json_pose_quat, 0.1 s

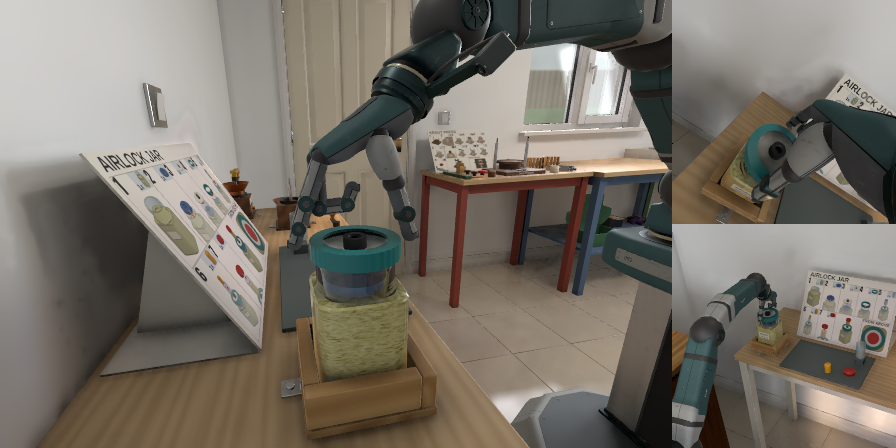R 764 161 169, 1 16 -99, 100 -1 1, 72, tips 16 -13 123, 15 106 124, 6 44 73. Camera 827 453 267, -15 -95 -28, -99 17 -4
{"arm": {"position": [0.764, 0.161, 0.169], "rotation": [0.053, -0.709, -0.701, -0.058], "gripper": 0.072, "thumb": [0.016, -0.013, 0.123], "index": [0.015, 0.106, 0.124], "middle": [0.006, 0.044, 0.073]}}

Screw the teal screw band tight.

{"arm": {"rotation": [-0.043, -0.578, -0.815, 0.025], "thumb": [0.015, -0.012, 0.123], "index": [0.016, 0.106, 0.124], "middle": [0.006, 0.043, 0.075]}}
